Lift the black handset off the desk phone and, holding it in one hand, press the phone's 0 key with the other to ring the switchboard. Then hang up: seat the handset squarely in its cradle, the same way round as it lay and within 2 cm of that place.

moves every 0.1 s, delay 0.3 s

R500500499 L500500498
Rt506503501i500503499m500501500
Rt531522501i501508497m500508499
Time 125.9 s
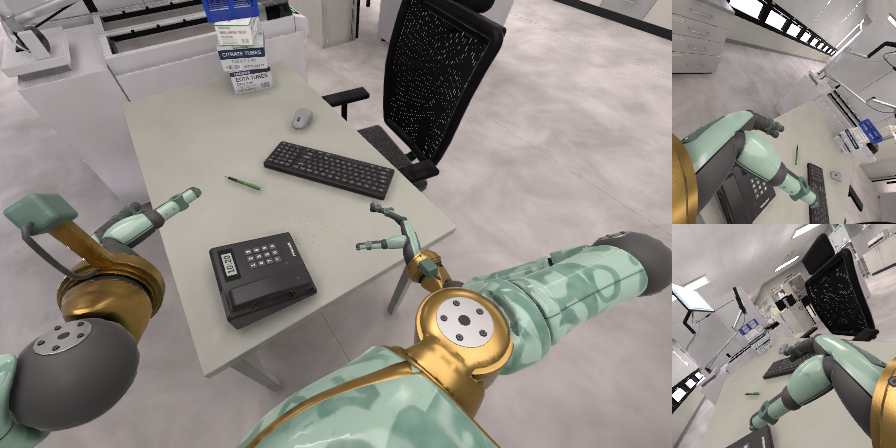C554 R519616329407513534534498594081t513490603i518589604m503590605e586573286 L453563300523522595589456489080t513510603i518411604m503411605e435528215

R500499498t549548489i503521488m500519496
Rt543570472i504527481m500530487
Rt510576460i504523481m500529483
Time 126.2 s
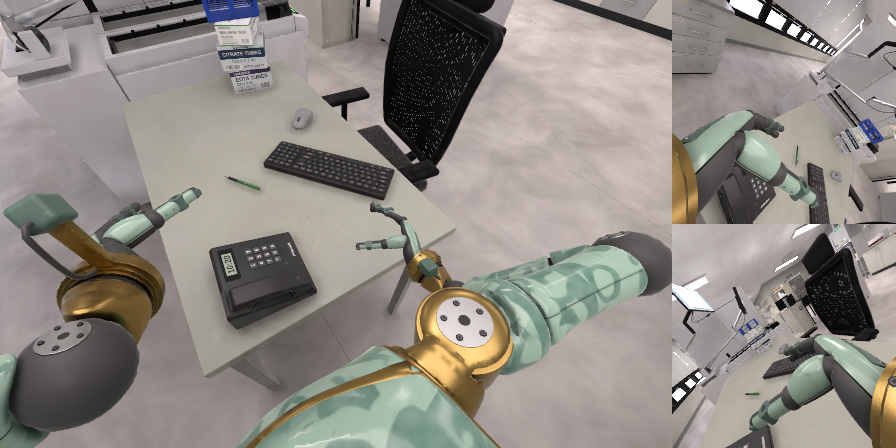C554 R519616329407513534534498594081t514490604i518589604m503590605e586573286 L453563300523523595589456489080t513510603i518411604m503411605e435528215

Rt487556468i502514486m500516489
Rt484528484i501503497m500508493
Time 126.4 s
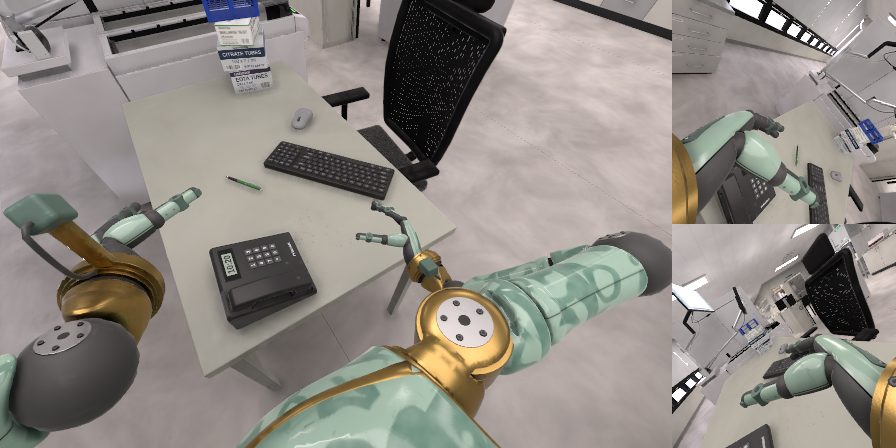C554 R519616329407513534534498594077t542508604i519597601m503598604e586573285 L453563300523523595589456489080t513510603i518411604m503411605e435528215

Rt491508496i499499501m500502498
Rt496494506i494479516m500480512
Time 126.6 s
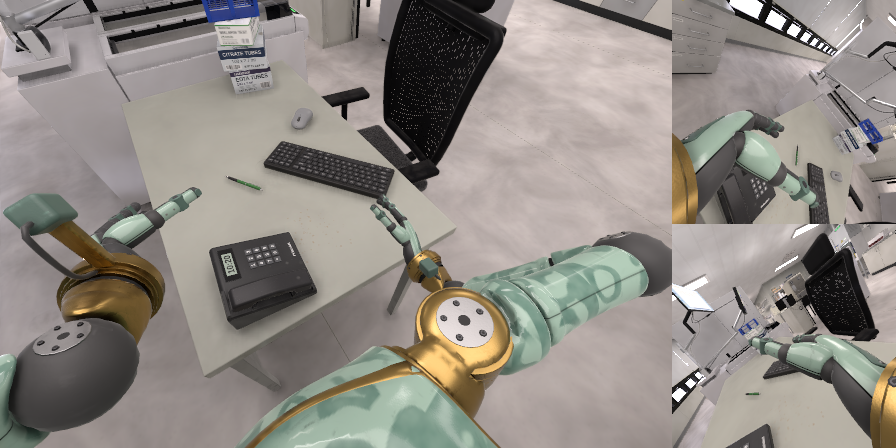C554 R519616329407513534534498594049t568556581i522615588m503619595e586573285 L453563300523523595589456489080t513510603i518411604m503411605e435528215

Rt492482510i492451523m500440514
Rt483471509i494433517m501417486
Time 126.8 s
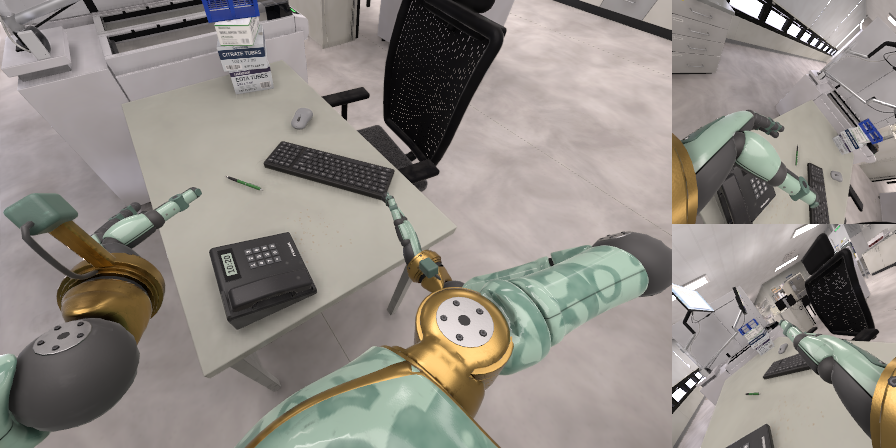C554 R519616329407513534534498594027t554583565i522619584m503625590e586573285 L453563300523523595589456489080t513510603i518411604m503411605e435528215

Rt474464499i498445506m502435462
Rt476469493i500468498m502469464
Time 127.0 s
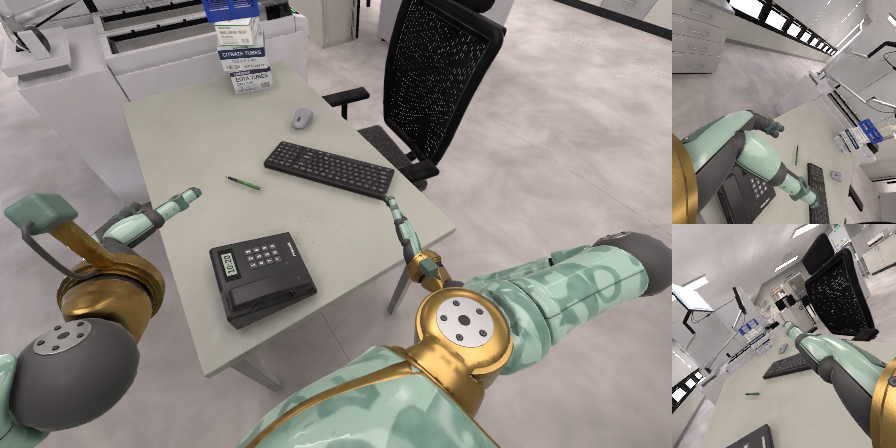C554 R519616329407513534534498594023t551583566i520614589m503622592e586573285 L453563300523523595589456489080t513510603i518411604m503411605e435528215

Rt483479494i501483496m501493482
Rt492491498i500494499m500498494
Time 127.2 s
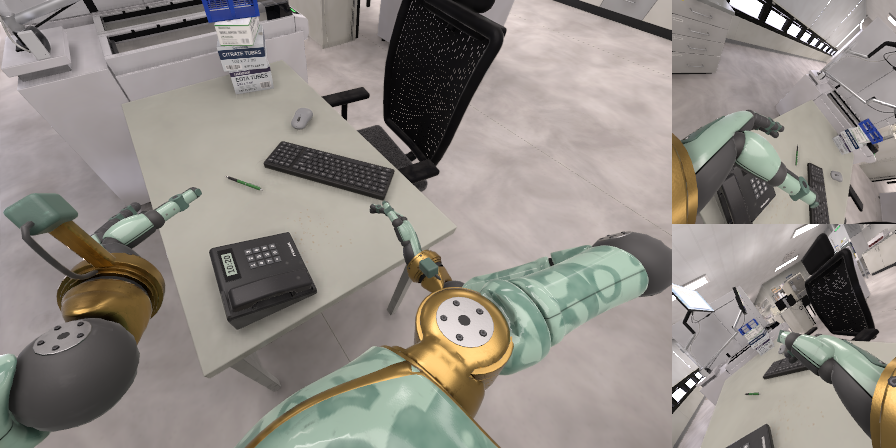C554 R519616329407513534534498594000t543569575i514575607m504568602e586573285 L453563300523523595589456489080t513510603i518411604m503411605e435528215

Rt496496499m500499496 Lt500499500i500501500m500501500
R499500499501499499500t498498499i500499500 L500502498500501501500t500491501i500509501m500509500
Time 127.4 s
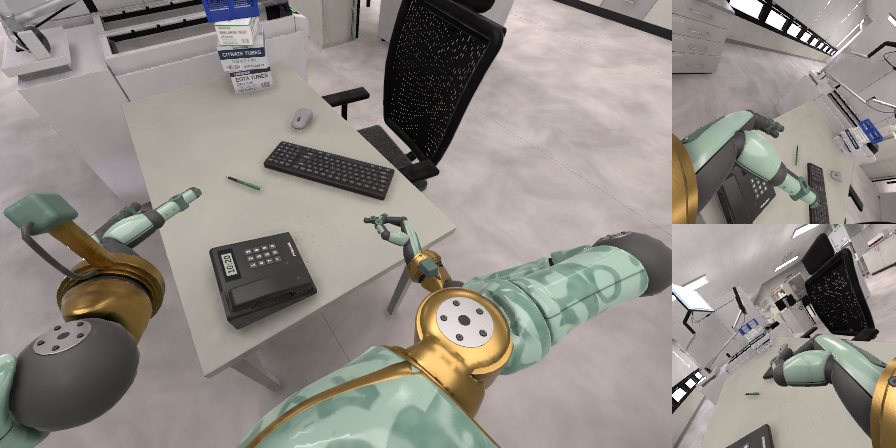C554 R519616329407513534534498594000t527548571i514547606m505538570e586573285 L453563300523523595589456489080t513510603i518411604m503411605e435528215

R498501499502498497500 L501505498499502503500t500493502i500506502m500502500
R496503500503497493500m500500499 L503511499497504506500t500479503i500513502m500509500
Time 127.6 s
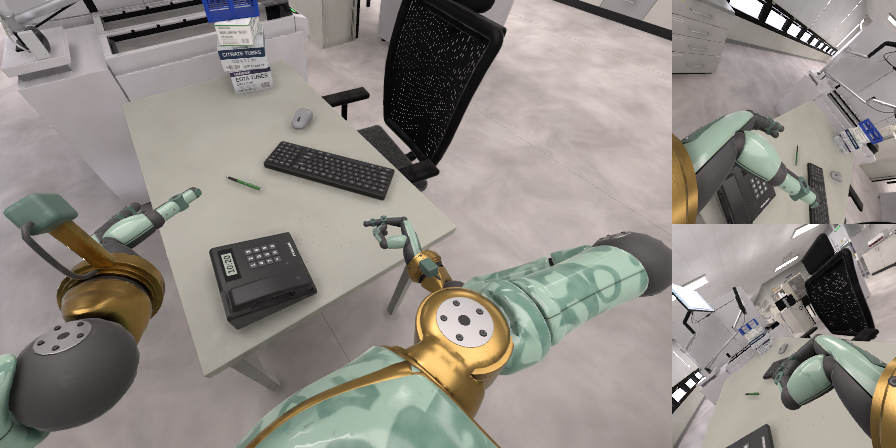C554 R519616329407513534534498594000t520539569i515541605m505537565e586573285 L453563300523523595589456489080t513510603i518411604m503411605e435528215

R494504502504495490500 L504518500495507510500t500495500i500504500m500505500
R493505503505494487500 L505522500493509512500t500500499i500501499
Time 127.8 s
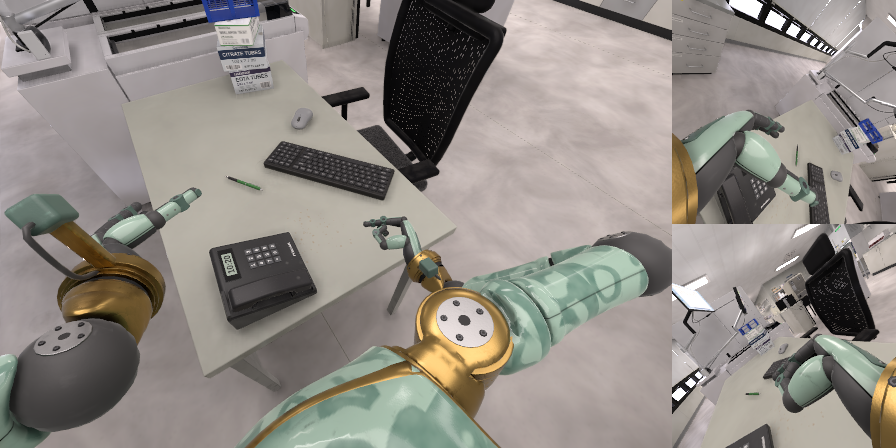C554 R519616329407514534534498594000t518538568i514541605m505536563e586573285 L453564300523523595589457489080t513508604i518414605m503413605e434528216

R492506502506493486500 L506523499493510513500t500505498i500498499m500503500
R492506502506493486500 L506523499493511513500t500497500i500502500m500504500
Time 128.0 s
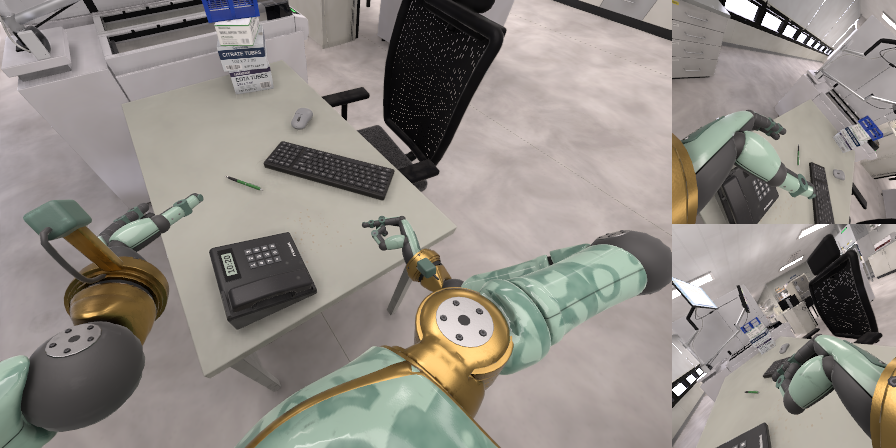C554 R518617330407518532531494595000t518537568i515540605m505536563e586573286 L454566301525526593591460487071t513501606i518419606m503416605e435528217

R492506502506493485500 L506523500493510513500t501477499i499515500m500509499
R491506502506493485500 L506522500493510513500t500494500i500503500m500502500
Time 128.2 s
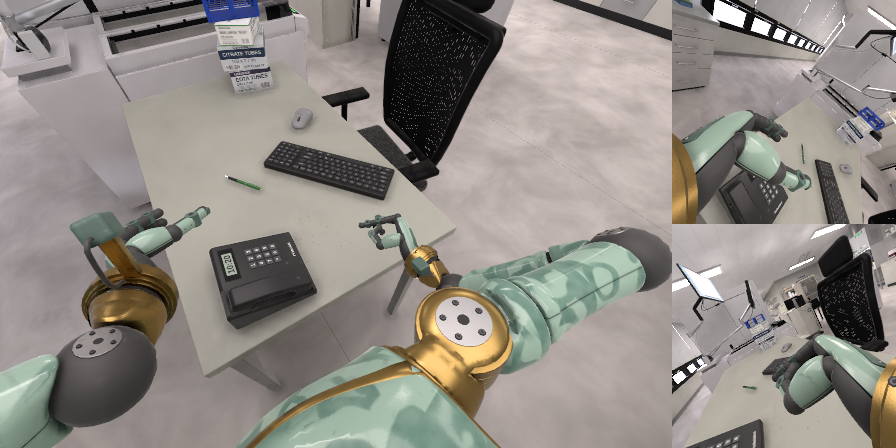C554 R517618331408526528526488596000t518537568i515540605m505536562e586573287 L455571301528533590593468482063t513497605i518422606m504420605e435528219

R491506502506493485500 L506521500493510513500t500506499i500497499m500498500
R491506502506492485500 L505521500493510513500
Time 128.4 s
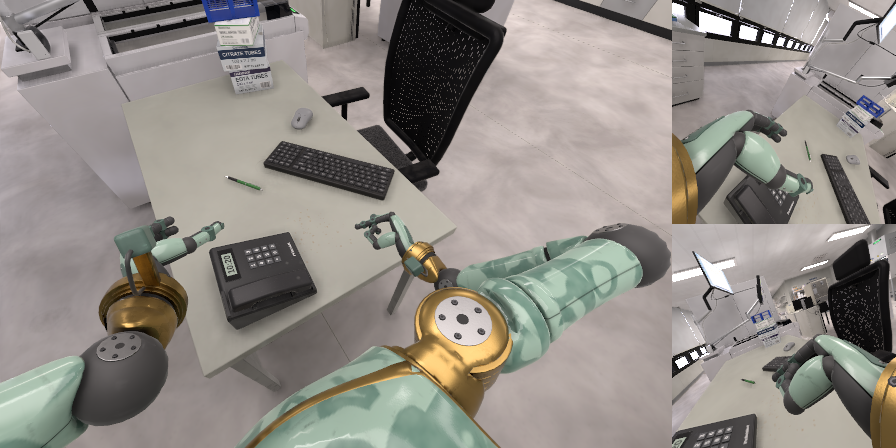C555 R515620331409534525519481596000t518537568i515540605m505536562e585572288 L457577301532541586594477476064t513499605i518422606m504422605e435529221

R492506502506492485500 L505521500493510514500
R491506502506493485500 L505520500493510514500
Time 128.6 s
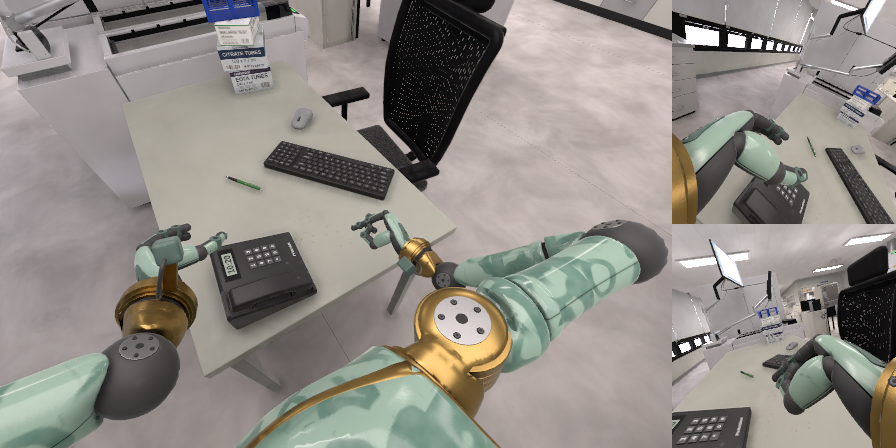C554 R513622332413544521511475596000t518537568i515540605m505536562e585572289 L458582301534549581594485470044t513486605i517430606m504427605e436530223

R491505502506493486500 L505519500493510513500
R491505502506493486500 L505518500493510513500
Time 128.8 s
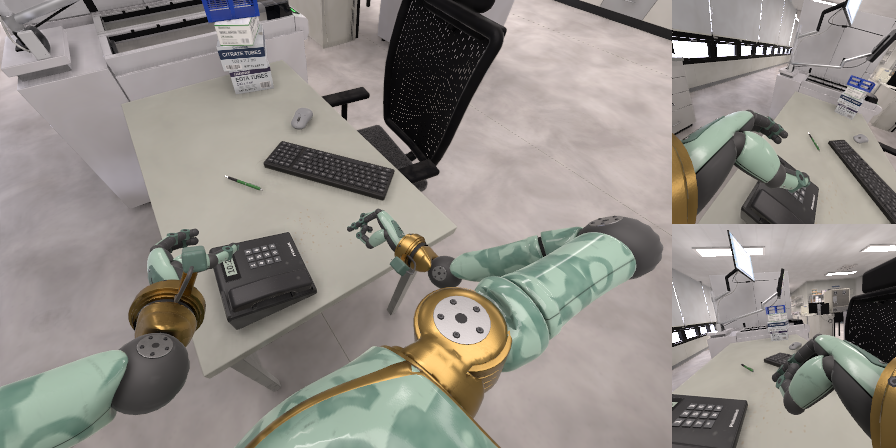C555 R511623332417553518502470595000t518537568i515540605m505536562e584572290 L459587301534556575593493463058t513495605i518424605m504424605e438530226

R491506502506493485500 L505518500493510513500
R490506502506493485500 L504518500493510513500
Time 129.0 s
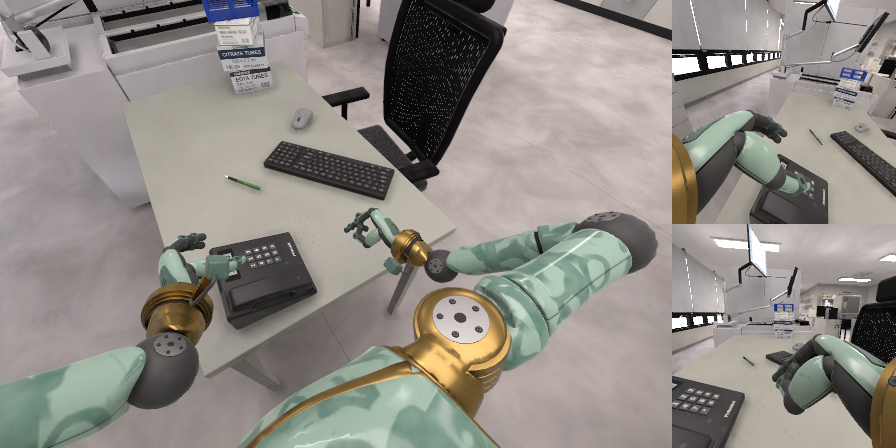C555 R509625333423562516493466594000t518537568i515540605m505536562e583572292 L461592301533564569590501456062t513498604i518423605m504423605e440531229

R490507502507493485500 L504517501493510513500
R491507502507493485500 L505517501493510513500
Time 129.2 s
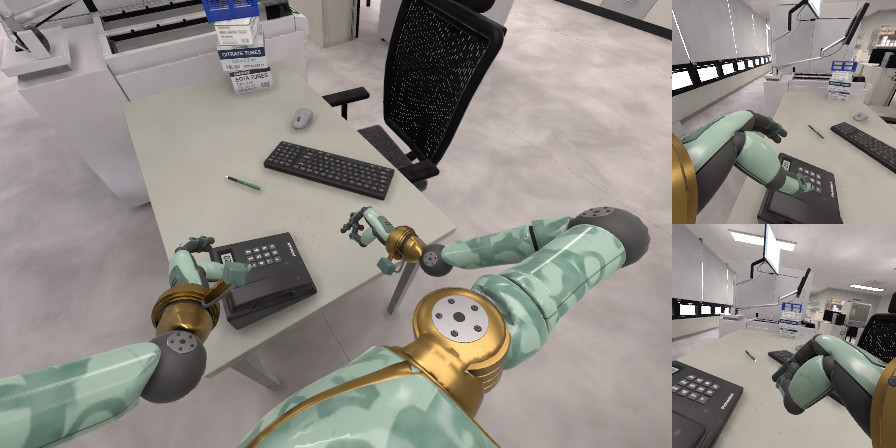C555 R507627334429569515483463591000t518537568i515540605m505536562e582572293 L462596302531571563586507449063t513498604i518423605m504423605e442531231

R491506502506493485500 L505517501493510514500
R491506501506492485500 L506523501493510513500e512511517
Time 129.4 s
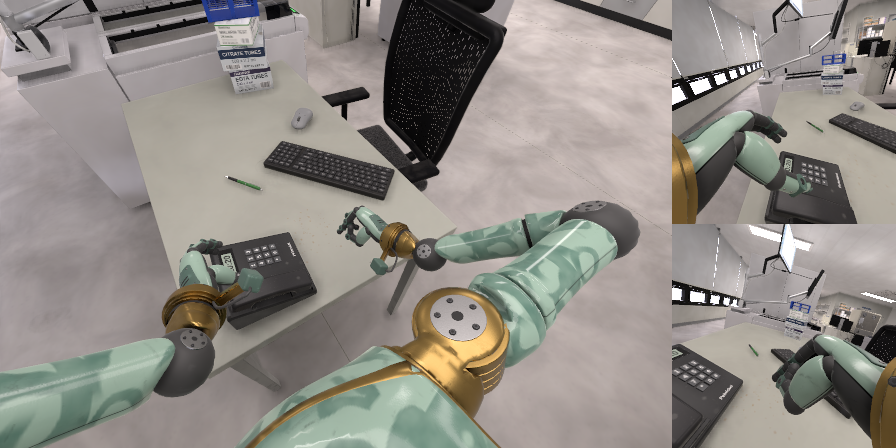C555 R506629335437576515474462589000t518537568i515540605m505536562e581572296 L463601302529578556580513442063t513498604i518423605m504423605e444532234

R490507501506492485500 L507533502493509512500e502524524
R490507502506493486500 L508541504494509512500e495535527
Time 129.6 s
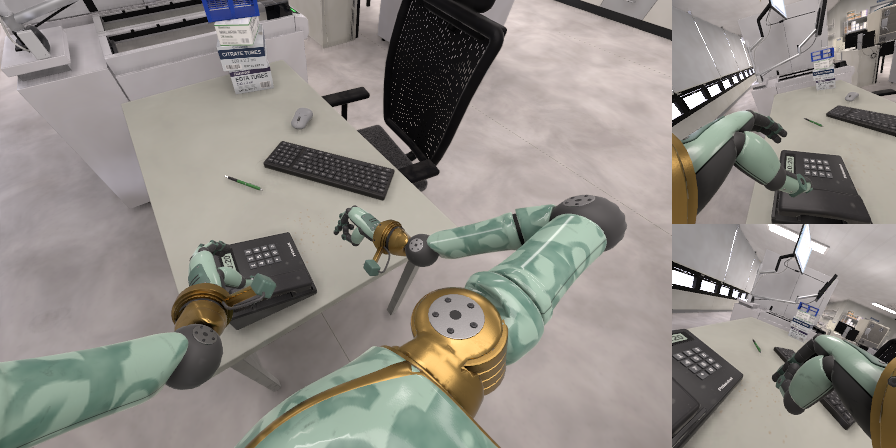C555 R504631335445582515465461585000t518537568i515540605m505536562e579572298 L464605302524583550574517435063t513498604i518423605m504423605e447533236

R491506502506493486500 L508544506494510512500e494543526
R492505500505494488500 L506539506494509511500e497539520
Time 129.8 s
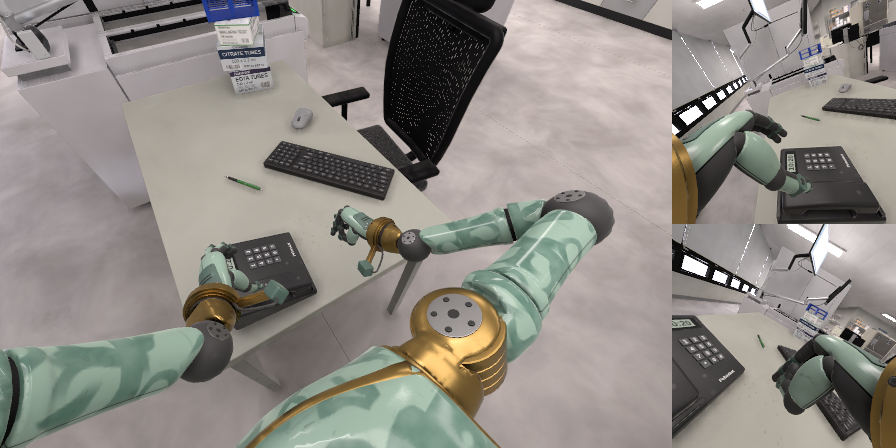C555 R502632336454587516455462581000t518537568i515540605m505536562e577573301 L465610303519588543566521428063t513498604i518423605m504423605e450535239

R494504500505495490500 L504529504495507510500e500530514
R496503499504496493500 L503519502497505507500e501521509
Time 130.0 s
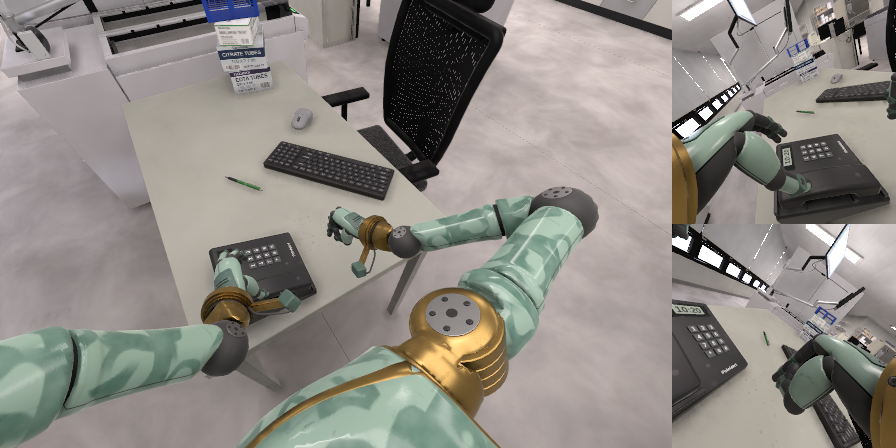C555 R500634337463591518447464576000t518537568i515540605m505536562e575574303 L466619304513592538559523423063t513498604i518423605m504423605e449542246

R497502498502497495500 L502511501498503504500e500513505
R498501499501499497500 L500505500499502502500e499508502
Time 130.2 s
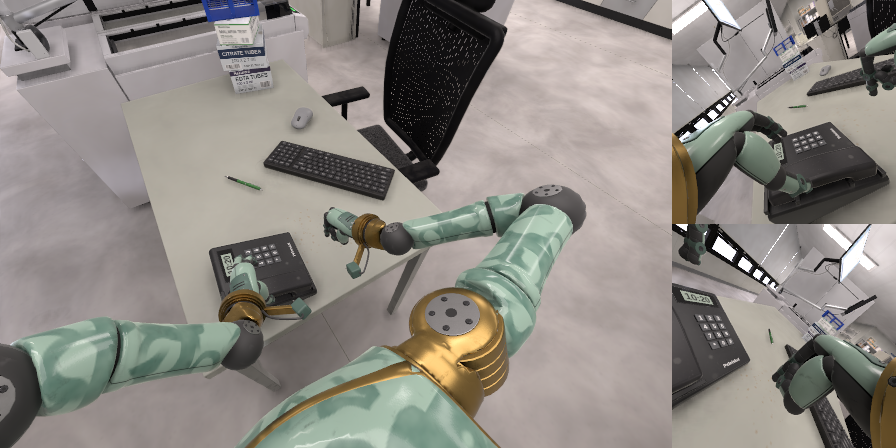C555 R499635337471594520440466572000t518537568i515540605m505536562e574575305 L468628305508594532551524417063t513498604i518423605m504423605e448551250

hold
hold
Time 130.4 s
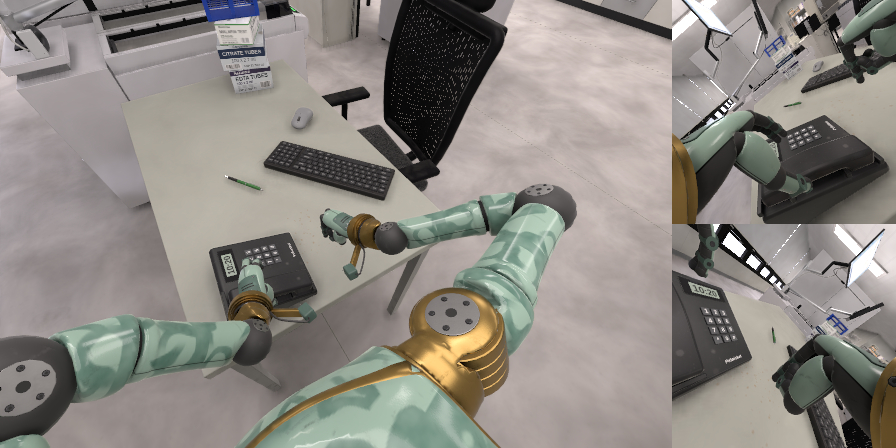C555 R498636337476595522436468569000t518537568i515540605m505536562e572576306 L468633306503596529546525415063t513498604i518423605m504423605e448556252

L500499498
hold
